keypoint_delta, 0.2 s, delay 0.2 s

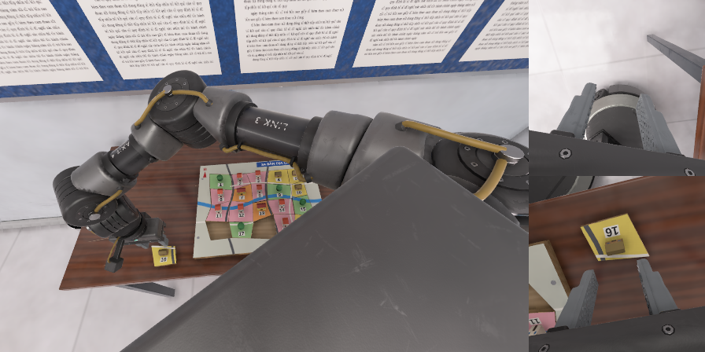R -308 628 178, 0 100 0, -99 0 -11, 44. L -609 591 -93, 0 100 0, 29 0 96, 44. Base. Head -37 57. Camera 1470, 0 84 54, 100 0 0

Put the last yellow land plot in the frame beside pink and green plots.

R502546492 L500500500 B500500500 E500500
